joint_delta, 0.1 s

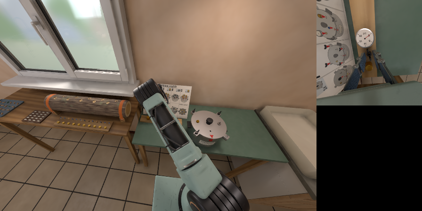R joints -40 67 -27 73 34 48 85, 578 249 51, 0 0 -100, -99 -17 0, 27. Torso joints 439. Base. Camera 1 144 797, 70 7 -71, 11 -99 0

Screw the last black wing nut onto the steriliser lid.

R503510503495503493499500 B500500500
